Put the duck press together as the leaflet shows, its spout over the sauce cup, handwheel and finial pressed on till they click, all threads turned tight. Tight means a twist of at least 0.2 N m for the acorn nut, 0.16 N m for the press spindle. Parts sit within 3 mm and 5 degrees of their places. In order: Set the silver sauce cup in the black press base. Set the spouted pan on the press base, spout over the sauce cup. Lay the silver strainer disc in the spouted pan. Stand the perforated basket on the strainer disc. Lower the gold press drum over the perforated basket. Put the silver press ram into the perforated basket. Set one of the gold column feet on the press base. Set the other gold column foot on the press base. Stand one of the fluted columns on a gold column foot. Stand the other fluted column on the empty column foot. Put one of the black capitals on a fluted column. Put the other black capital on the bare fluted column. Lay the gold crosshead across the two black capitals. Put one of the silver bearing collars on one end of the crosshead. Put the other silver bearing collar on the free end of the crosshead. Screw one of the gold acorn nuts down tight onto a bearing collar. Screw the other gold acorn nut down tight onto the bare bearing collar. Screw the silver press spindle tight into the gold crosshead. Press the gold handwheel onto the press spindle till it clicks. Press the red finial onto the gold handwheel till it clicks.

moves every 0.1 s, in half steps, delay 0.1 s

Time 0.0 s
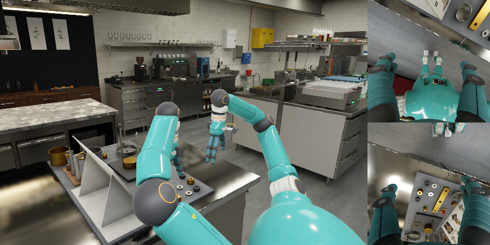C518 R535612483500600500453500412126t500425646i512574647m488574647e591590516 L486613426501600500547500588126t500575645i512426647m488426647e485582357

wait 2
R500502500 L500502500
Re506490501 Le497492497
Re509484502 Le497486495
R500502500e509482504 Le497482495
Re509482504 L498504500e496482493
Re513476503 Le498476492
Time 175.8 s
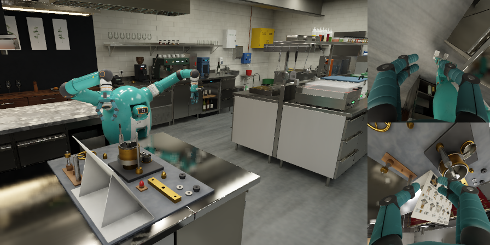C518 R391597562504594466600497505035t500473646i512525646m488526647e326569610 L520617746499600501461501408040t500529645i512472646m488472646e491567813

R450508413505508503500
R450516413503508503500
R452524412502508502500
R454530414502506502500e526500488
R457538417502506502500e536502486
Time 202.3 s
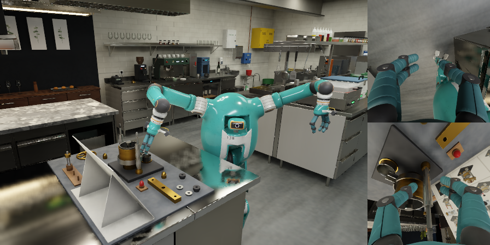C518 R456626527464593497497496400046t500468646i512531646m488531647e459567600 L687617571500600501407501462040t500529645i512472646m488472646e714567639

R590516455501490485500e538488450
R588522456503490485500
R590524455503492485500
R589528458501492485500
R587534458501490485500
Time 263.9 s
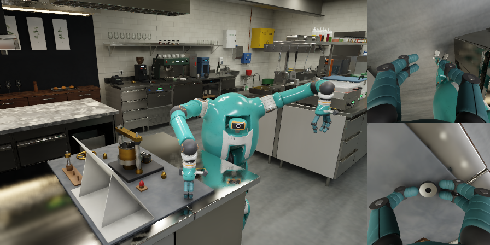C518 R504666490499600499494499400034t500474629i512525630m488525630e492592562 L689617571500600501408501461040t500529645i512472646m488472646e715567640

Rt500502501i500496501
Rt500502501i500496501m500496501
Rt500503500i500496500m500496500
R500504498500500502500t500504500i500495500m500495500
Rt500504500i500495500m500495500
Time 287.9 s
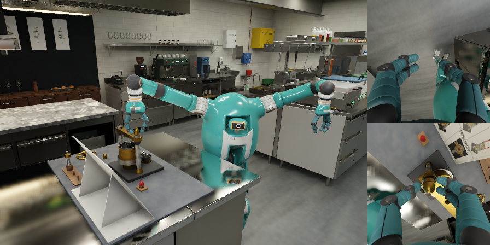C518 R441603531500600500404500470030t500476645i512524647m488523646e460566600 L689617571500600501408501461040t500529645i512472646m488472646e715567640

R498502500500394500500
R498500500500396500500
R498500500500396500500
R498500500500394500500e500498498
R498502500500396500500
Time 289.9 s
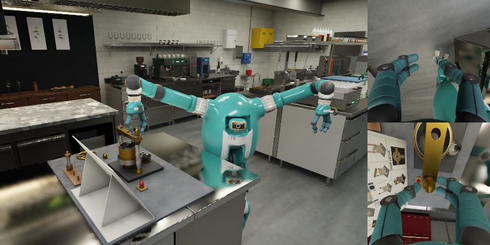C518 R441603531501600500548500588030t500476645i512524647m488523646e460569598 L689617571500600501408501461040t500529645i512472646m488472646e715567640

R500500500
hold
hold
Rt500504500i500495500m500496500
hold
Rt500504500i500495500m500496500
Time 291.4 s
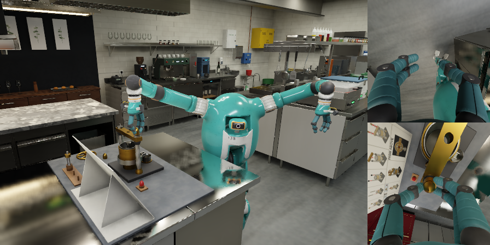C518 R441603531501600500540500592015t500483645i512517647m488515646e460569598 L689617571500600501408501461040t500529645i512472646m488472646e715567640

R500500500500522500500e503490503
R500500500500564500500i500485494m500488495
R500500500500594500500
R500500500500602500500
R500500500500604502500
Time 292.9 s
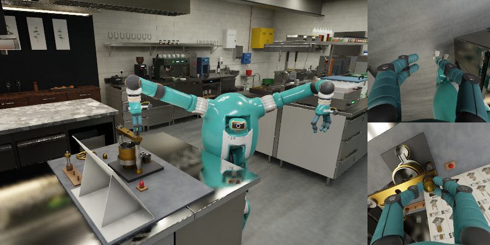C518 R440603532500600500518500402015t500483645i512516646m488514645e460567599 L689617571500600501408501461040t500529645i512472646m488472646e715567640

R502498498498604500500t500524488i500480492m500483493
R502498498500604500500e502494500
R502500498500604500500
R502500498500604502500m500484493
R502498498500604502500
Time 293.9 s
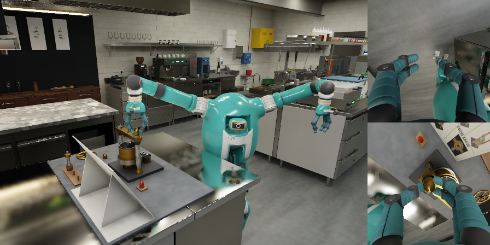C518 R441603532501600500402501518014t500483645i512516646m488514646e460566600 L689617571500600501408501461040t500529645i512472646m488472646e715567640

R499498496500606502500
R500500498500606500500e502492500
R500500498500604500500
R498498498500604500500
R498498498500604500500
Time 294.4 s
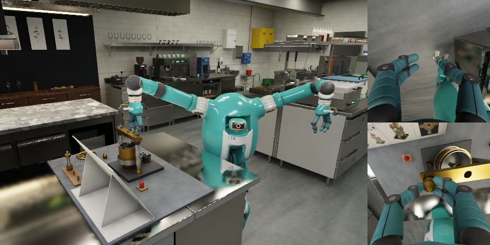C518 R441604531501600500460500592014t500483645i512516646m488514646e461566599 L689617571500600501408501461040t500529645i512472646m488472646e715567640

R498500498500580500500
R500500500500540500500
R500498500
Rt500522490i500482493m500485494
Rt500517493i500486495m500489496
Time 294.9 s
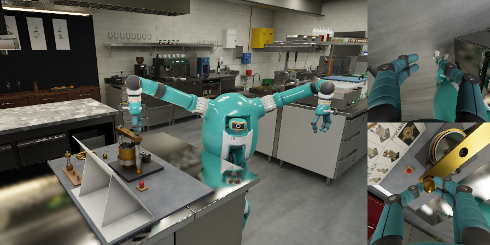C518 R441603531501600500496500600016t500483645i512517647m488515646e461566599 L689617571500600501408501461040t500529645i512472646m488472646e715567640

Rt500509497i500493498m500494498
Rt500501500i500499500m500499500
Rt500499500i500501500m500501500
Rt500498500i500502500m500502500
Rt500497499i500503499m500503499
Rt500495499i500506499m500506499
Rt500495500i500506499m500507500
Ri500504500
Rt500499501m500503501
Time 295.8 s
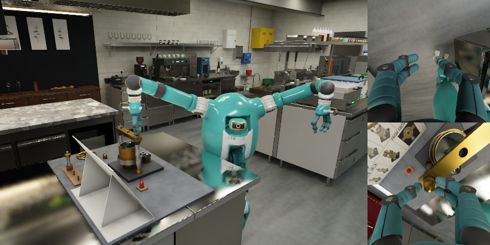C518 R441603531501600500496500600029t500476645i512523646m488522646e461566599 L689617571500600501408501461040t500529645i512472646m488472646e715567640

hold
R500500500500476500500i500499500
R500500500500436500500
R500502502500408500500e498496502
R500502502500398500500
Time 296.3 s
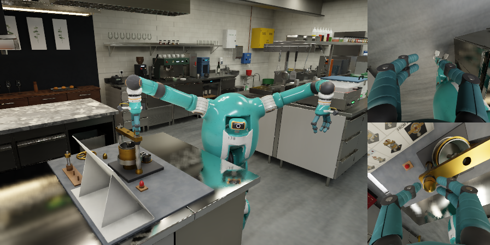C518 R441604531501600500457500590030t500476646i512523646m488524647e461566599 L689617571500600501408501461040t500529645i512472646m488472646e715567640

R500500500500396500500
R498500500500396500500
R498500500500396500500
R500500502500396500500
R500500502500396500500e498496502
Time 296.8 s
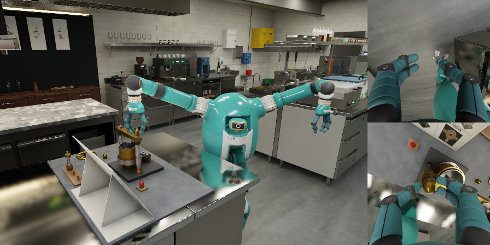C518 R441603531500600500401500515030t500476646i512523646m488524647e460567600 L689617571500600501408501461040t500529645i512472646m488472646e715567640

R498500502500396500500
R500498500500396498500
R500502500500396498500
R498500500500394500500
R498500500500394500500
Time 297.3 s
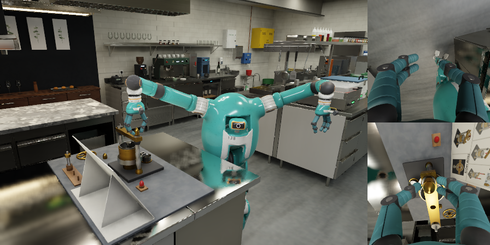C518 R441603531501600500433500426030t500476646i512523646m488524647e460567600 L689617571500600502408501461040t500529645i512472646m488472646e715567640

R498500500500396500500e500498498
R500500500500398500500
R500500500500396500500
R498500500500396500500
R498500498500396500500
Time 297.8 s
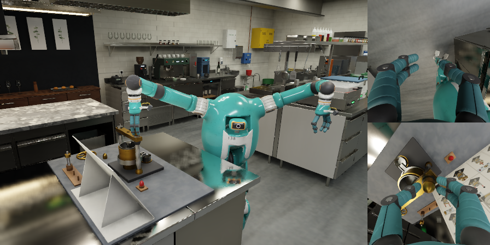C518 R440603531501600500523500403030t500476646i512523646m488524647e460568600 L689617571500600501408501461040t500529645i512472646m488472646e715567640

R500500498500396500500e502498498
R500500498500396500500
R500500498500396500500
R500500500500396500500
R500500500500396500500e500498500
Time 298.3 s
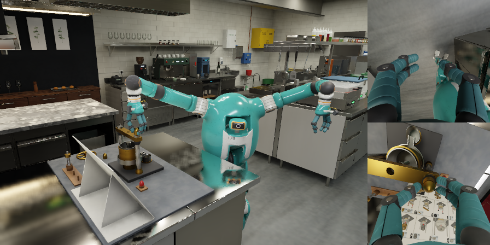C518 R440603531501600500593499464030t500476646i512523646m488524647e460569599 L689617571500600501408501461040t500529645i512472646m488472646e715567640

R500500500500396500500
R502500498500396500500
R502500498500396500500
R502500500500396500500
R500500500500396500500e501498504
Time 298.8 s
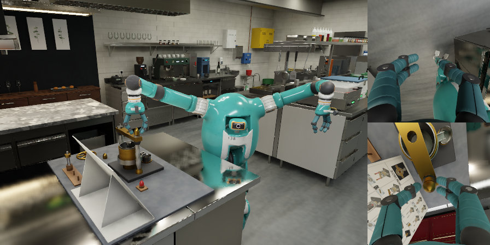C518 R441603531501600500582499557030t500476646i512523646m488524647e460569598 L689617571500600501408501461040t500529645i512472646m488472646e715567640

R500500500500394500500
R502498500500418500500
R502502500500460500500
hold
hold
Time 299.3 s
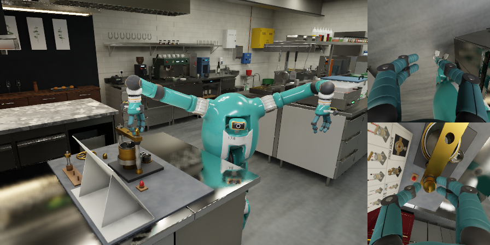C518 R441604531501600500538500593030t500476646i512523646m488524647e460569599 L689617571500600501408501461040t500529645i512472646m488472646e715567640

Rt500505500i500496500m500496500
Rm500495500
Rt500506500i500496500m500495500
Rt500505500i500496500m500495500
Rt500501500i500496500m500495500
Ri500499500m500495500
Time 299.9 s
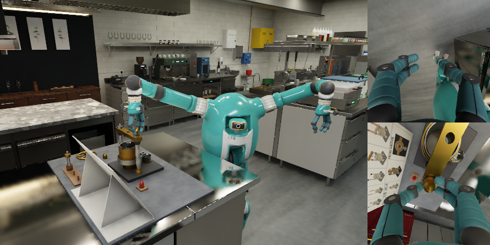C518 R441603531501600500538500592020t500481646i512519647m488518647e460569599 L689617571500600501408501461040t500529645i512472646m488472646e715567640

Rt500507498i500497499m500497499
Rt500518493i500490496m500490496
Rt500526487i500483493m500483492
Rt500527486i500480492m500481492
Rm500481492
hold
R498498502500508500500i500480492
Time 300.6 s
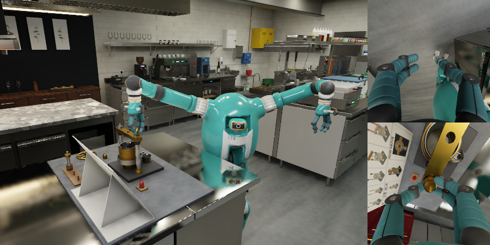C518 R441604531501600500538500592016t500484645i512518646m488515646e460569599 L689617571500600501408501461040t500529645i512472646m488472646e715567640

R498498502500544500500
R498498502500582500500
R497498503500600500500e500496502
R498498502500606500500
R499498504500606500500
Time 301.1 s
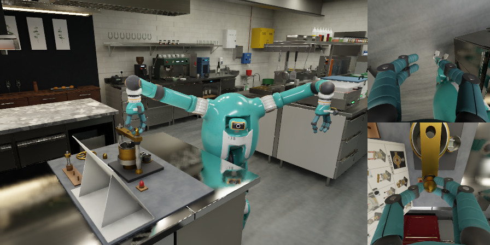C518 R440604531501600500589499546015t500484645i512518646m488514646e460569599 L689617571500600502408501461040t500529645i512472646m488472646e715567640

R501498504500606500500
R501498504502606500500e502492502
R503498503502606500500
R503498503500606502500
R502498502500604500500
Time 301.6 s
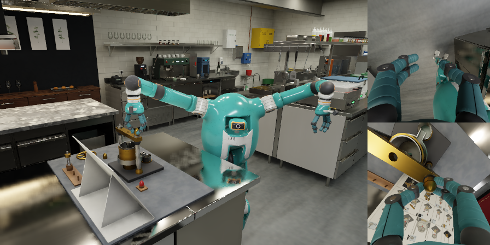C518 R440604531501600500592499461015t500484645i512518646m488514646e460568599 L689617571500600502408501461040t500529645i512472646m488472646e715568640

R504498501500604500500
R504498501500606500500e500494502
R504498499500606500500
R506498499500604500500
R505498497500604502500
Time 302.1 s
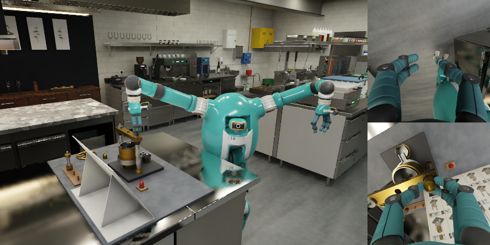C518 R440604532501600500519500402015t500484645i512518646m488514646e460568600 L689617571500600501408501461040t500529645i512472646m488472646e715567640

R505498497500604502500
R503498497500604500500i500480491m500485493e502492502
R503498495498604500500
R503498495498604500500
R503498493498604500500
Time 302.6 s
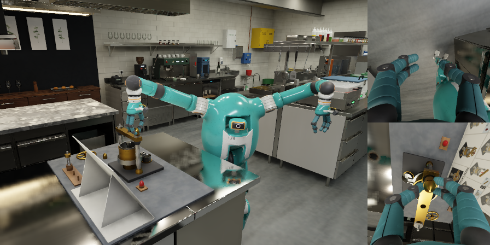C518 R441604532500600500430501429015t500483645i512517646m488514646e460567600 L689617571500600501408501461040t500529645i512472646m488472646e715567640

R501498494500604500500
R501498494500604502500e505492497
R499498494500604502500
R499498494498606500500
R497498495498606500500
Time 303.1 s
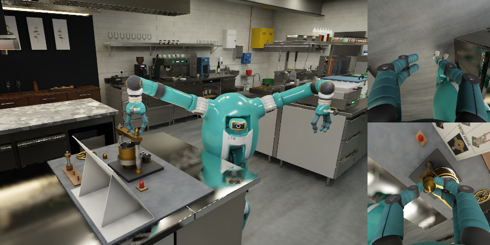C518 R441604532501600501404501528015t500483645i512517646m488514646e460567600 L689617571500600501408501461040t500529645i512472646m488472646e715567640

R497498495498604502500
R497498495500604502500e505492497
R495498497500606500500
R495498497500606502500
R496498499500598502500
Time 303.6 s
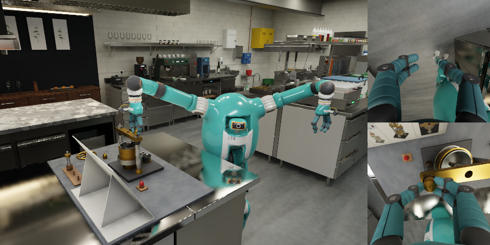C518 R441604531501600500460500592015t500484645i512517646m488514646e461566599 L689617571500600502408501461040t500529645i512472646m488472646e715567640

R496498499498560500500
R496498501498522500500
hold
hold
Rt500520491i500484494m500488495
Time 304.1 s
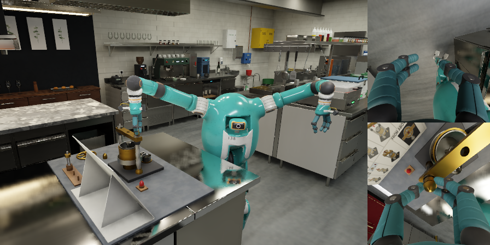C518 R441604531501600500496500600017t500483645i512518646m488515646e461566600 L689617571500600501408501461040t500529645i512472646m488472646e715567640

Rt500507498i500494499m500496499
Rt500499500i500501500m500501500
Rt500498500i500502500m500502500
Rt500497499i500503499m500503499
Rt500497500i500504500m500504500
Rt500495499i500504500m500506500
Rt500496500i500502501
hold
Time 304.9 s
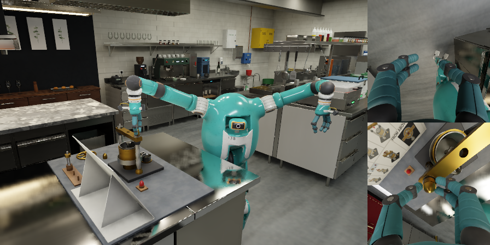C518 R441604531501600500496500600027t500477645i512523646m488521646e461566600 L689617571500600501408501461040t500529645i512472646m488472646e715567640

hold
R500500500500492500500
R500500500500456500500
R500500500500418500500e500496500
R500500502500400500500
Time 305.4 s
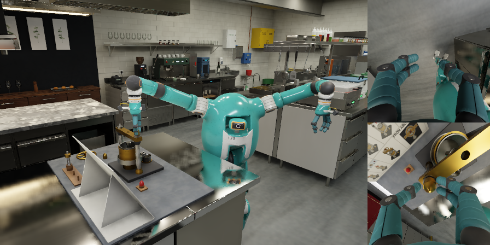C518 R441604531501600500474500597030t500476645i512523647m488523646e461566600 L689617571500600501408501461040t500529645i512472646m488472646e715567640

R502498502500396500500
R500500502502396500500
R498500500500396500500
R500500500500396500500e498498502
R500500502500396500500
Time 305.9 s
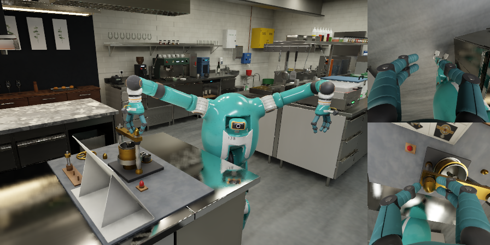C518 R441604531500600500406500533030t500476645i512523647m488524646e460566600 L689617571500600502408501461040t500529645i512472646m488472646e715567640

R500500502500396498500
R498502500500396498500
R498500500500396500500
R498500500500396500500e500498500
R498500500500396500500
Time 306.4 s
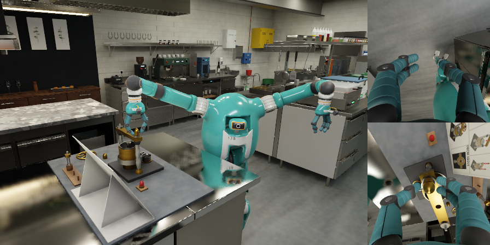C518 R441604531500600500420500441030t500476645i512523647m488524646e460567600 L689617571500600501408501461040t500529645i512472646m488472646e715567640

R500498500500396500500
R500500500500396500500
R498500500500396500500
R498500500500396500500e500496500
R500500500500396500500
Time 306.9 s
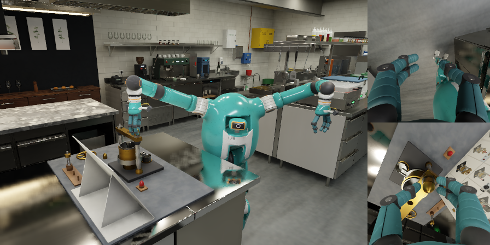C518 R440604531500600500514500401030t500476645i512523647m488524646e460568600 L689617571500600502408501461040t500529645i512472646m488472646e715567640

R500500498500396500500
R500500498502396500500
R500500498502394500500
R500500498500394500500
R500500500500396500500e500498502
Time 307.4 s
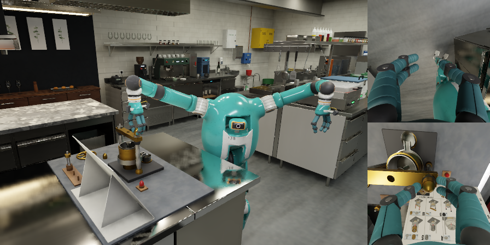C518 R440604531501600500585500448030t500476645i512523647m488524646e460569599 L689617571500600501408501461040t500529645i512472646m488472646e715567640

R500500500500396500500
R502500498500396498500
R502502498500396500500
R502500498500396500500
R500500500500396500500e500496502
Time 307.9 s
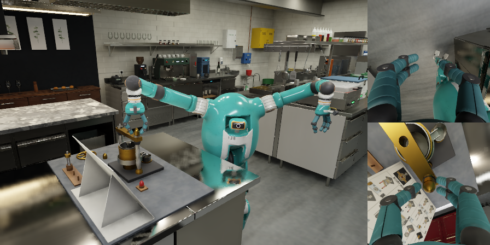C518 R441604531500600500591500541030t500476645i512523647m488524646e460569598 L689617571500600502408501461040t500529645i512472646m488472646e715567640

R500500502500396500500
R502498502500402500500
R500500500500440500500
R500502500500478500500
R500500500
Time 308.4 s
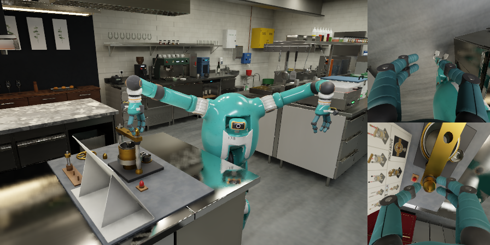C518 R441604531500600500537500593030t500476645i512523647m488524646e460569599 L689617571500600501408501461040t500529645i512472646m488472646e715567640

hold
Rt500503501i500495500m500497501
Rt500504501m500496501
Rt500505500i500495500m500496500
Rt500506500i500495500m500494500
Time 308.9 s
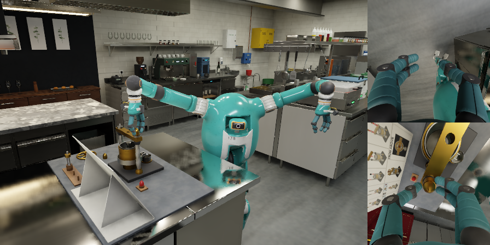C518 R441604531500600500537500593024t500479646i512519647m488521647e460569599 L689617571500600501408501461040t500529645i512472646m488472646e715567640

Rt500506500i500499500m500494500
Rt500503500
Rt500500499m500494499
Rt500507497i500493498m500496498
Rt500517493i500485495m500489495
Rt500521491i500483494m500486494
hold
Rt500520491i500484494
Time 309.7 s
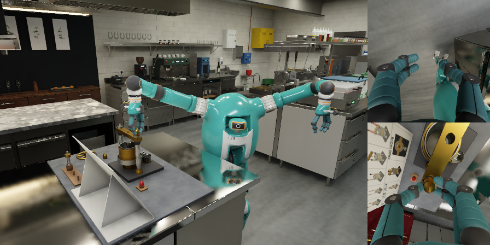C518 R441604531500600500537500593015t500483645i512517647m488515646e460569599 L689617571500600501408501461040t500529645i512472646m488472646e715567640

R500498500500508500500t500520491m500486495
R500498500500544500500i500483493m500485494
R500500500500582500500t500521490
R500500500500600500500e502494502
R500498500500604500500t500522490i500482493m500484494
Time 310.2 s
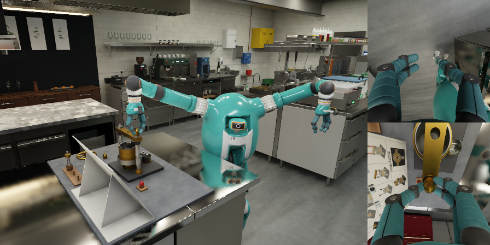C518 R440604531501600500578499563015t500484645i512517647m488515646e460569599 L689617571500600501408501461040t500529645i512472646m488472646e715567640

R500498500500604500500t500523489m500483493
R500500500500604500500t500524488i500481492
R500498500500604500500t500525487i500480491m500482492
R502498500500604500500i500479491m500481492
R502498500500604502500t500526487e501494506
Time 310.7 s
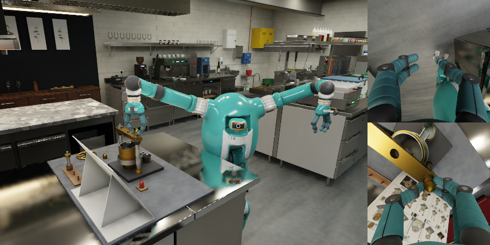C518 R440604531501600500596499471015t500484645i512517646m488515646e460569599 L689617571500600501408501461040t500529645i512472646m488472646e715567640

R502498500500604502500
R502498500500604500500
R502498500498604500500
R502498500500606500500e501494504
R502498498500606500500
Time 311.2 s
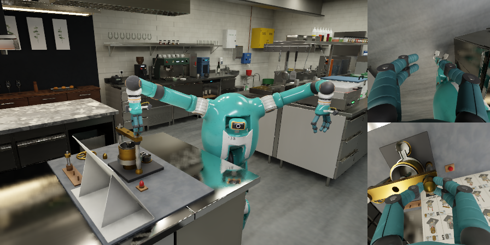C518 R440604532501600500529500404014t500484645i512516646m488514646e459568600 L689617571500600501408501461040t500529645i512472646m488472646e715567640

R502498498500604500500
R502498498500604500500
R502498498500604502500
R502498498500604502500e502492502
R502498498500604500500
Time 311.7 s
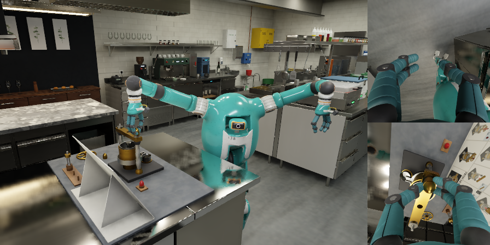C518 R441604532500600500437501422014t500483645i512516646m488514646e460567600 L689617571500600501408501461040t500529645i512472646m488472646e715567640

R502498498498604500500
R500498498500604500500
R499498496500604500500
R499498496500606502500e504492499
R500498498500606502500
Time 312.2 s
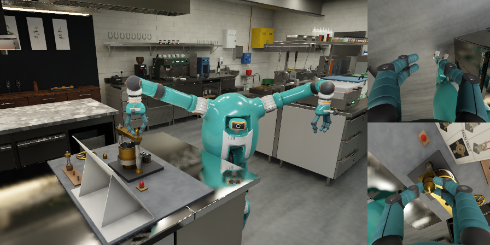C518 R441604531501600500400501508014t500484645i512516646m488514646e460567600 L689617571500600501408501461040t500529645i512472646m488472646e715567640

R500498498500604500500
R500498498500604500500
R500498498500604502500
R498498498500604502500e504492499
R498498498500604500500
